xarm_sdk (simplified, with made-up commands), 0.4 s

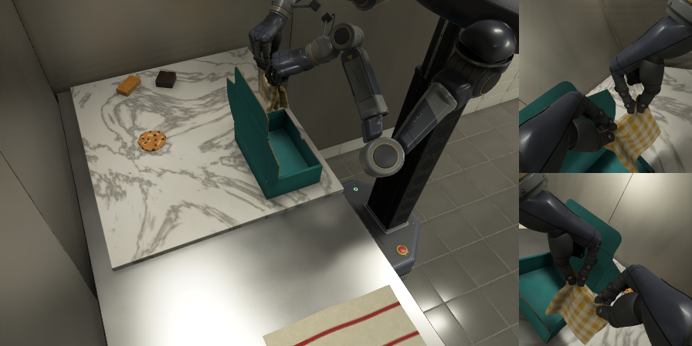R 439 -167 216, 15 27 -95, 92 31 23, 0, tips 14 38 125, 25 50 126, 7 52 126, -10 43 56, -22 42 51. L 442 -97 216, 13 -27 -95, -90 37 -23, 0, tips 14 -39 125, 26 -50 126, 6 -53 126, -10 -43 56, -22 -42 51. Base. Camera 914 749 986, -29 -57 -77, -90 43 2
right.set_servo_cartesian([439.3, -166.8, 216.3, 166.5, -11.6, 111.5])
right.set_gripper_position(0)
right.move_thumb(14.5, 37.8, 125.1)
right.move_index(24.6, 50.2, 125.7)
right.move_middle(6.9, 52.3, 126.0)
right.move_ring(-10.1, 43.4, 55.8)
right.move_little(-21.8, 41.9, 50.9)
left.set_servo_cartesian([442.5, -96.8, 216.4, -166.4, -11.1, -114.9])
left.set_gripper_position(0)
left.move_thumb(14.2, -39.4, 125.3)
left.move_index(26.0, -50.1, 125.7)
left.move_middle(6.4, -53.4, 126.5)
left.move_ring(-10.0, -42.9, 55.7)
left.move_little(-21.8, -41.6, 50.9)
base.move(0.0, 0.0, 0.0)

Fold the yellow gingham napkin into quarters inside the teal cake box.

right.set_servo_cartesian([440.3, -71.0, 212.6, 166.4, -11.5, 111.5])
right.move_thumb(16.2, 55.7, 118.9)
right.move_index(21.0, 40.6, 122.2)
right.move_middle(5.7, 44.0, 122.0)
right.move_ring(-10.2, 43.6, 55.5)
right.move_little(-21.3, 41.3, 51.2)
left.set_servo_cartesian([444.6, 2.0, 213.2, -166.8, -10.8, -114.9])
left.move_thumb(16.1, -57.6, 118.9)
left.move_index(21.6, -40.4, 121.6)
left.move_middle(5.6, -44.2, 122.0)
left.move_ring(-10.2, -43.2, 55.5)
left.move_little(-21.4, -41.6, 51.0)
base.move(-0.1, -0.1, 0.0)
